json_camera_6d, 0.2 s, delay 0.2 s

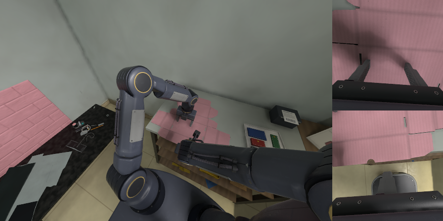R 113 226 585, 16 37 92, 90 33 -29, 0. L 122 78 741, 0 66 75, 90 32 -29, 80. Base. Camera 619, 0 -67 -75
{"right": {"position": [0.113, 0.226, 0.585], "rotation": [0.404, -0.870, 0.281, 0.901, 0.326, -0.287], "gripper": 0.000}, "left": {"position": [0.122, 0.078, 0.741], "rotation": [0.434, -0.676, 0.595, 0.901, 0.323, -0.290], "gripper": 0.080}, "base": [0.000, 0.000, 0.000]}

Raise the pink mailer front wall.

{"right": {"position": [0.119, 0.235, 0.610], "rotation": [0.397, -0.873, 0.285, 0.905, 0.319, -0.282], "gripper": 0.000}, "left": {"position": [0.120, 0.083, 0.744], "rotation": [0.433, -0.670, 0.603, 0.901, 0.321, -0.291], "gripper": 0.080}, "base": [0.000, 0.000, 0.000]}
